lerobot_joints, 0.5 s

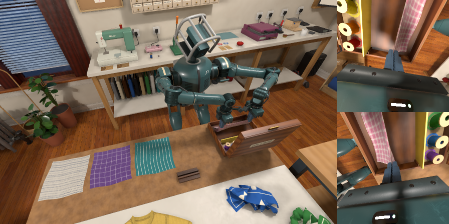R joints 107 3 -103 89 -72 79 -8, 408 63 93, 0 0 -100, 100 0 0, 2. L joints 91 60 -84 114 93 -96 -36, 412 256 93, 0 1 -100, -100 1 0, 2. Torso joints 242. Base. Camera 979 -374 864, -71 13 -69, 24 97 -6
{"right_j1.pos": 107.3, "right_j2.pos": 3.0, "right_j3.pos": -103.4, "right_j4.pos": 88.9, "right_j5.pos": -72.2, "right_j6.pos": 78.5, "right_j7.pos": -8.0, "right_grip.pos": 2, "left_j1.pos": 90.9, "left_j2.pos": 59.5, "left_j3.pos": -84.5, "left_j4.pos": 114.1, "left_j5.pos": 92.8, "left_j6.pos": -96.1, "left_j7.pos": -35.7, "left_grip.pos": 2, "t1.pos": 241.9, "forward.pos": 0.0, "left.pos": 0.0, "turn_left.pos": 0.0}

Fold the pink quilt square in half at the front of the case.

{"right_j1.pos": 103.6, "right_j2.pos": 1.8, "right_j3.pos": -105.7, "right_j4.pos": 83.9, "right_j5.pos": -74.6, "right_j6.pos": 76.7, "right_j7.pos": -11.6, "right_grip.pos": 0, "left_j1.pos": 87.5, "left_j2.pos": 57.0, "left_j3.pos": -86.0, "left_j4.pos": 109.4, "left_j5.pos": 89.0, "left_j6.pos": -92.7, "left_j7.pos": -38.2, "left_grip.pos": 5, "t1.pos": 241.9, "forward.pos": 0.0, "left.pos": -0.1, "turn_left.pos": 0.0}
